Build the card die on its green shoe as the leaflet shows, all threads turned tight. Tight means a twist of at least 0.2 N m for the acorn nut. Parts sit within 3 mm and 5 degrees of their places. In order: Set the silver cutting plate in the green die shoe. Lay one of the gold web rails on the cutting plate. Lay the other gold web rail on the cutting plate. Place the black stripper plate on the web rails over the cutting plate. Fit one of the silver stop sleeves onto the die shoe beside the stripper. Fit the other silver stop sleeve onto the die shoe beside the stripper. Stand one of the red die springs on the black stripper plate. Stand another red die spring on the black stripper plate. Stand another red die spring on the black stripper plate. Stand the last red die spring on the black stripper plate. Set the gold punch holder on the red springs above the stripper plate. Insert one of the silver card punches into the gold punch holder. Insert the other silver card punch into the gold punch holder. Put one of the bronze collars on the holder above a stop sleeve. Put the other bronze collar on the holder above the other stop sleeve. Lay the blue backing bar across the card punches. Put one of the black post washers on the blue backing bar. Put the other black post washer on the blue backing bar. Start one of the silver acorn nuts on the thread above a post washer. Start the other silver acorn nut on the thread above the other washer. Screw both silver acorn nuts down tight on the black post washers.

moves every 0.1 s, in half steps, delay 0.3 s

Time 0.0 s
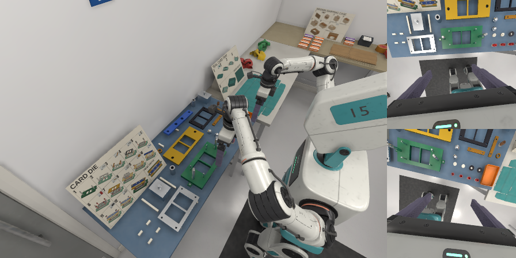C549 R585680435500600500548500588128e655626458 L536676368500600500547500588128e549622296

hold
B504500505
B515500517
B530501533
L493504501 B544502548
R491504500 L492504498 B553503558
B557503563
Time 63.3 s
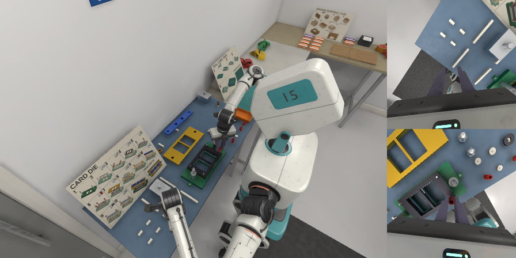C549 R540735415500600500597500524018e581650475 L484730312500600500476500597038e515677245

R500522500
R500520500
R500520500
R500514500
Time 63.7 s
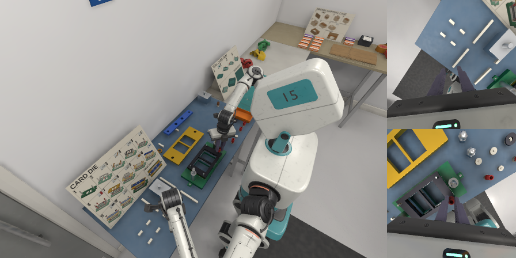C549 R540738415500600500597500524018e581652476 L484730312500600500476500597038e515677245

R500506500
R500502500
hold
hold
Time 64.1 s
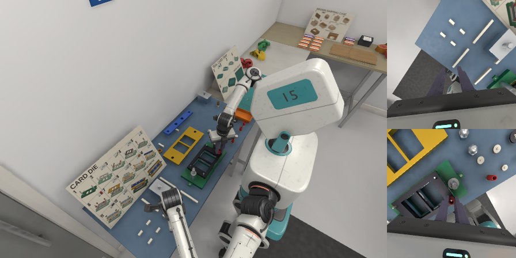C549 R540742415500600500597500525018e580654476 L484730312500600500476500597038e515677245

R500502500500500500516
hold
hold
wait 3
R500488500
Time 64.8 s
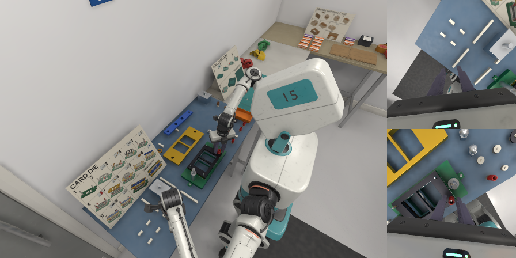C549 R540742415500600500597500525034e580654476 L484730312500600500476500597038e515677245

R500468500
R513454511
R538450528
R562464546e583486535
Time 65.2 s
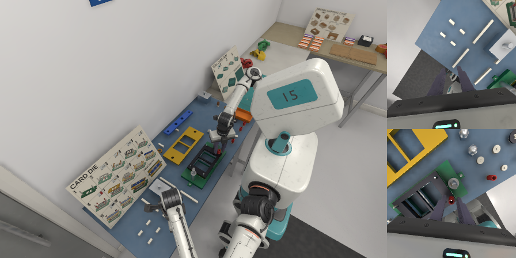C549 R540740415500600500597500525034e580653476 L484730312500600500476500597038e515677245

R577486561e604504543
R583504572e618526545
R582512578e630542540
R580514582e637548525
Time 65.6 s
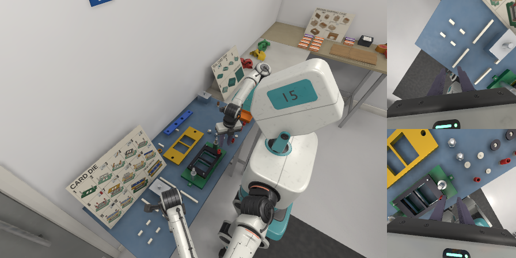C549 R550731423499600500597501525034e592650480 L484730312500600500476500597038e515677245

R575514586
R569514590
R563516594
R558516598
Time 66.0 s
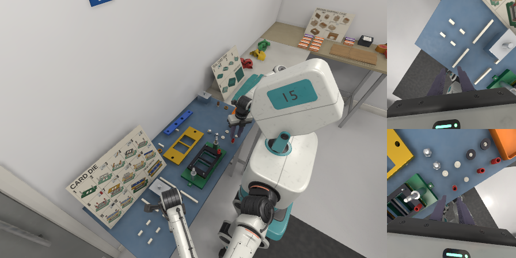C549 R566733437499600499597501524034e621658489 L484730312500600500476500597038e515677245

R555516601
R549518600
R541522596
R531520582
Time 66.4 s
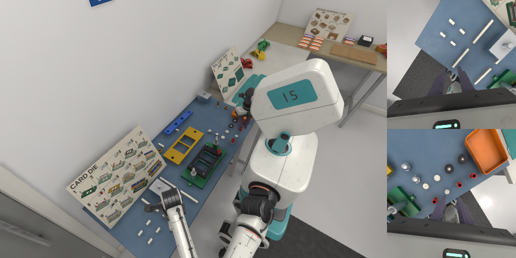C549 R581737460499600499597501525034e650674485 L484730312500600500476500597038e515677245

R520514559
R512508535e503508495
R504504515e498510499
Re497504501
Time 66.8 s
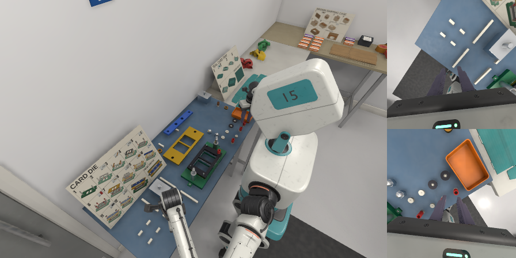C549 R589741478500600499597501524034e664683478 L484730312500600500476500597038e515677245

hold
hold
R500500500500500500495
hold
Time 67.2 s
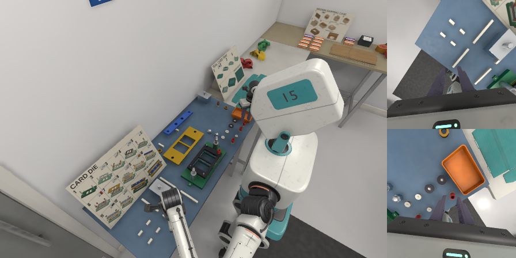C549 R590742481500600500597500524034e664684477 L484730312500600500476500597038e515677245

hold
hold
hold
hold
R502514501
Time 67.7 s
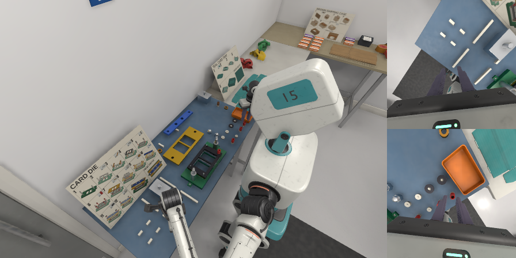C549 R590742481500600500597500525029e664684477 L484730312500600500476500597038e515677245

R505536503500498500500
R507548504
R503546504
R499534502
hold
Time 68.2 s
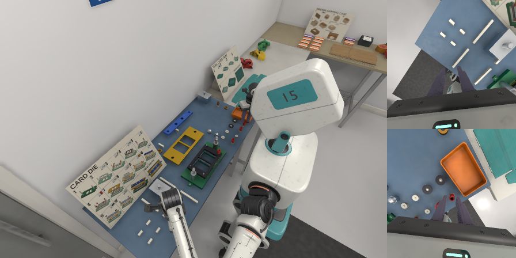C549 R591747482500600500597500525029e665684476 L484730312500600500476500597038e515677245

hold
hold
hold
R500500500500500500471
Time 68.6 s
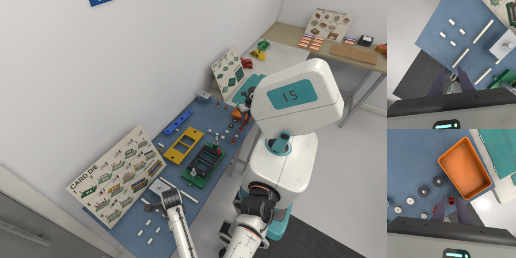C549 R591752482500600500597500525029e666684476 L484730312500600500476500597038e515677245

hold
hold
hold
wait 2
R500496500
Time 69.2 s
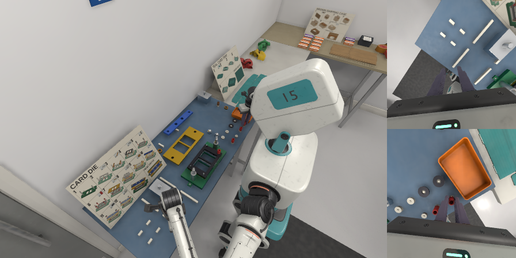C549 R591752482500600500597500525018e666684476 L484730312500600500476500597038e515677245

R500480500
R494460499
R469446496
R440442490
R414458484
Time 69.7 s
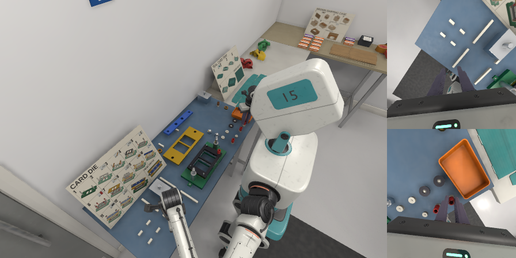C549 R591749482500600500597500525018e666684476 L484730312500600500476500597038e515677245

R398476476
R393486467e388438536
R395488459e390440524
R399486452501502503500
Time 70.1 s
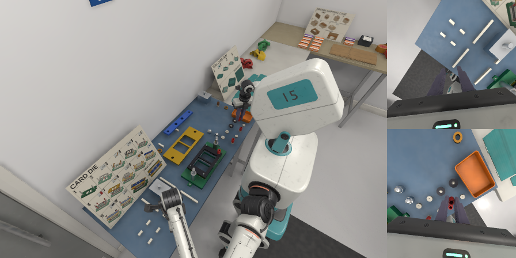C549 R576739479501600500597499525018e654677484 L484730312500600500476500597038e515677245

R403486443
R410486433
R417486425
R425486418e402468478
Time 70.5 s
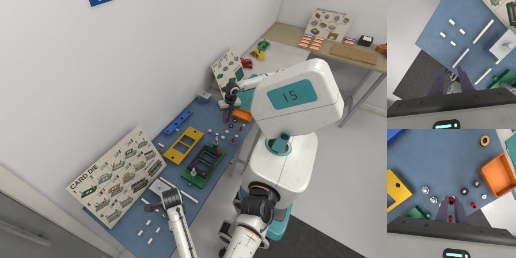C549 R554736470501600500597499525018e628664490 L484730312500600500476500597038e515677245

R432486413e405470471
R439486407e410474465
R446490402e415480460
R458496405e423484457
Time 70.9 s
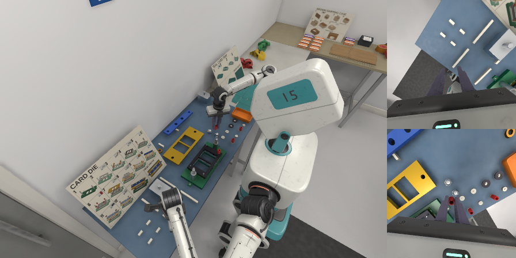C549 R536733453501600501597499525018e605656487 L484730312500600500476500597038e515677245

R467504414
R479518443
R492528476
R498520495
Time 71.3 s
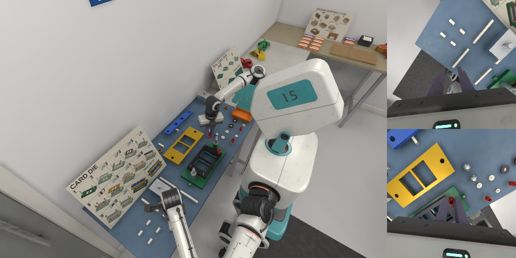C549 R526731435501600501597499524018e585651478 L484730312500600500476500597038e515677245

hold
hold
R502508501
R501516503498500499500
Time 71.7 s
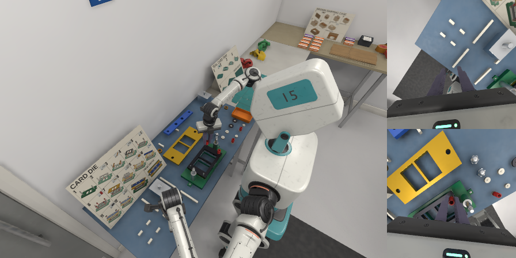C549 R523736427500600500597500524018e579653474 L484730312500600500476500597038e515677245

R502522501
R500522500
R500520500
R500516500
R500510500
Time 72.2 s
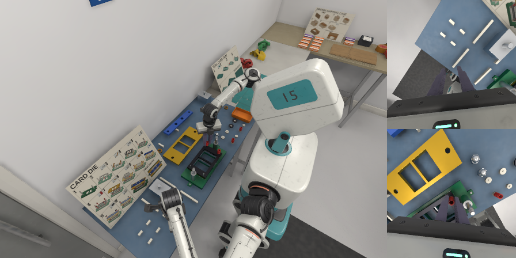C549 R523739427501600499597500525018e578654475 L484730312500600500476500597038e515677245

hold
hold
R500500500500500500516
hold
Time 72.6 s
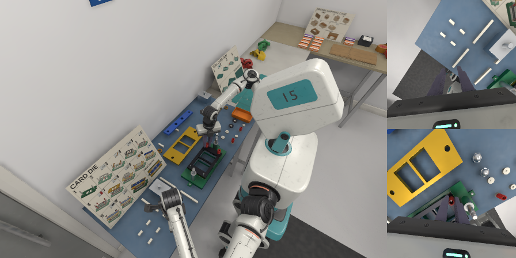C549 R523742427500600499597500524018e578656475 L484730312500600500476500597038e515677245

hold
hold
R500496500
R500478500
R500454500
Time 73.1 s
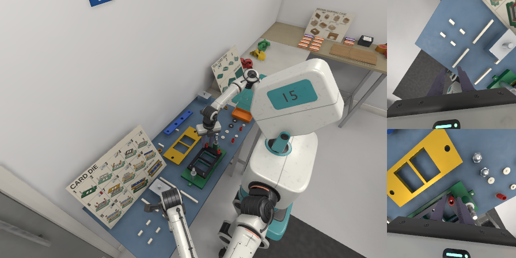C549 R523742427500600499597500524034e578656475 L484730312500600500476500597038e515677245

R500426500e514462494
R506406505
R531416522
R561442544
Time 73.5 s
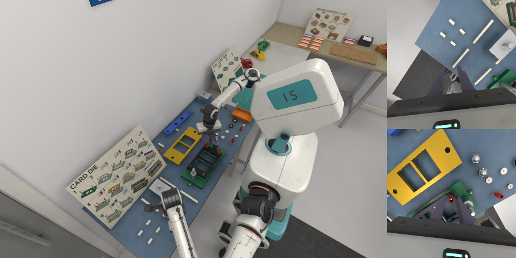C549 R523737427500600499597500525034e579654475 L484730312500600500476500597038e515677245

R582478561
R591508565e601514543
R591530565501500498500
R589540564
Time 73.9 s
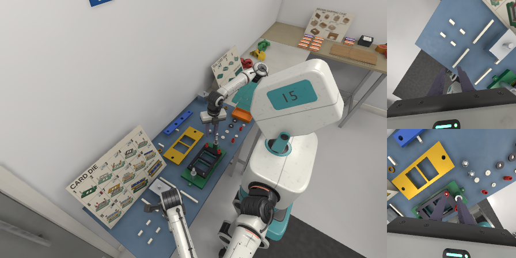C549 R528721430500600499597500524034e589647478 L484730312500600500476500597038e515677245

R589546564
R589546564
R587544563503500499500
R585544562
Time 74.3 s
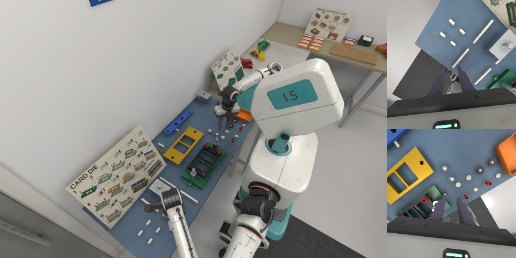C549 R549725446500600499597501525034e613654487 L484730312500600500476500597038e515677245

R583542559
R576538553
R557528542
R538518528
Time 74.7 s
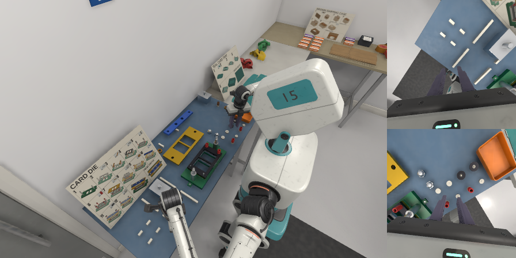C549 R566733458499600500597501525034e639668488 L484730312500600500476500597038e515677245

R516510512
hold
R500500500
hold
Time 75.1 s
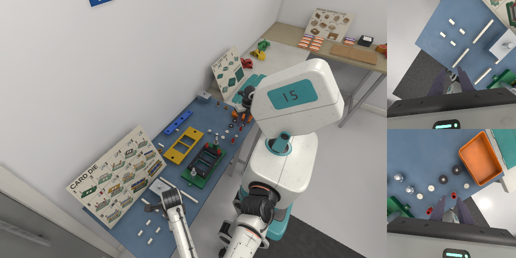C549 R581741468499600500597501525034e656678483 L484730312500600500476500597038e515677245

R500502500
R502522501
R504544502
R504550502
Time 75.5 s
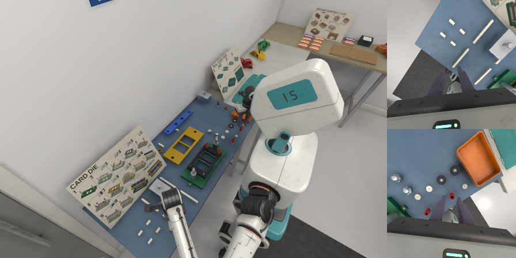C549 R582742469500600500597500525034e656678482 L484730312500600500476500597038e515677245

R502542501
R500524500
hold
hold
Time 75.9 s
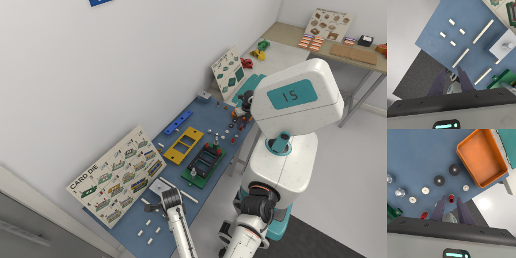C549 R583750469500600500597500525034e657679482 L484730312500600500476500597038e515677245

R500500500
R500500500500500500466
hold
hold
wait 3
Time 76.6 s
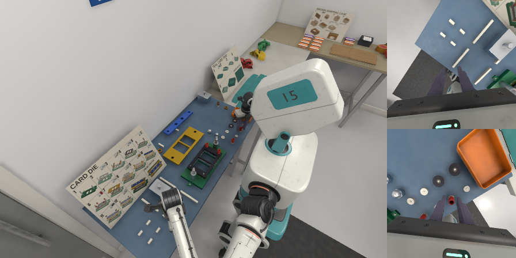C549 R583752469500600500597500525034e657679482 L484730312500600500476500597038e515677245

R500496500
R500478500
R496456496500498500500
R479442474
R463438448500496500500
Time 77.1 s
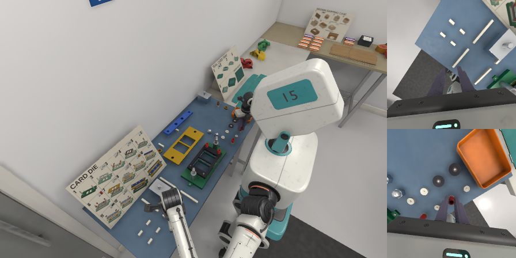C549 R583752469500600500597500525018e657679482 L484730312500600500476500597038e515677245

R447452427500494500500e413442531
R436470413498492499500
R432476408498492499500
R430480403497492501500
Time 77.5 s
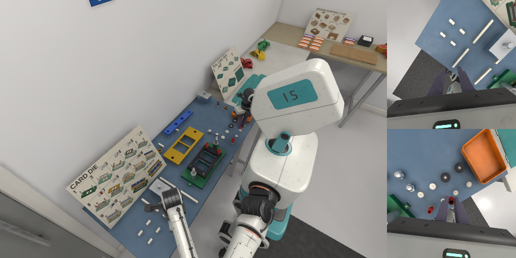C549 R579740464500600501596500526018e651675485 L484730312500600500476500597038e515677245

R430480403496492503500e368436486
R430478403497492501500e368440473
R431478405497492501500e374454462
R429480405497492501500e381464452
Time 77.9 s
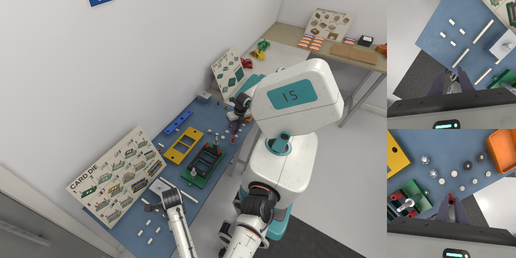C549 R566735447501600501595499531018e623660489 L484730312500600500476500597038e515677245

R429486405496492503500e388472442
R430492403499492502500
R428498402499492502500
R427504404497492501500
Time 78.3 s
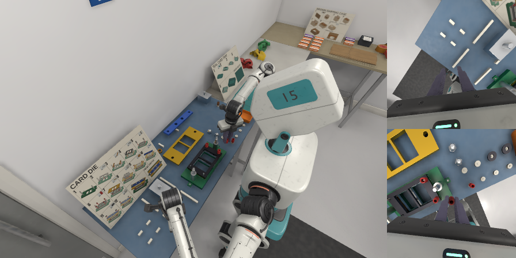C549 R551730426501600501593499537018e594648481 L484730312500600500476500597038e515677245

R429506405496492503500e417504421
R429508405498492504500e426504414
R432510408499492502500e433512413
R438514418499494502500e444518423
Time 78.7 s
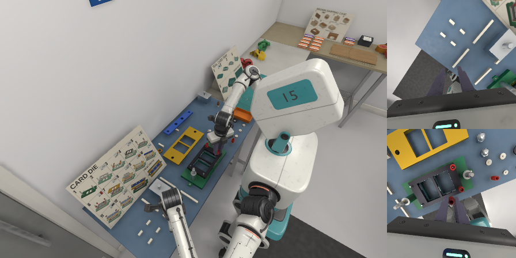C549 R534729402501600501590498543018e571646465 L484730312500600500476500597038e515677245

R457524447498496504500e464520451
R478530476e482518478
R492522494
R496508500
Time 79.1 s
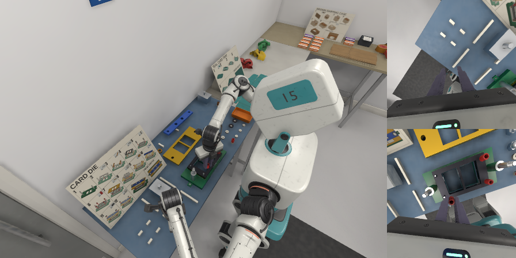C549 R520731382501600501588498548018e556648446 L484730312500600500476500597038e515677245

hold
hold
hold
hold
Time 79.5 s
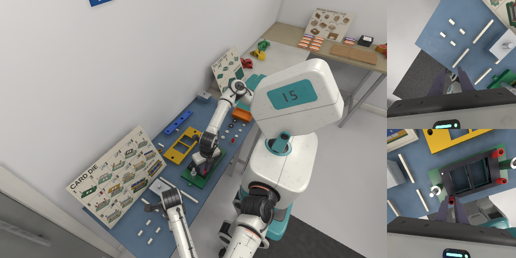C549 R517735379500600500587500549018e553651443 L484730312500600500476500597038e515677245

R499508502
R499516502501498498500
R500520500
R498522499500500500500
R500520500
R500518500
